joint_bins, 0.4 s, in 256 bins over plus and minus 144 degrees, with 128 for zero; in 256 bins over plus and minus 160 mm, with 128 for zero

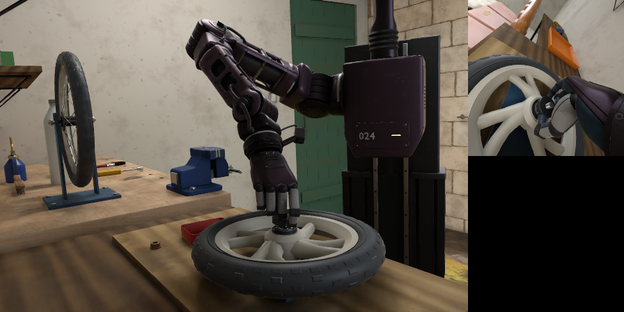R joints 124 36 -143 113 73 -20 48, 503 -94 93, 0 0 -100, 78 63 0, 18, tips 13 18 91, 15 60 91, 5 38 53, -9 36 47, -18 35 43. Torso joints 637. Base. Camera 1036 119 278, -87 -48 -12, -48 88 -6

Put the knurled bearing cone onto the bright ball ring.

118 131 143 132 116 101 155 11 129 129 128 128 128 128 128 128 128 128 128 128 128 128 128 129 128 128 128
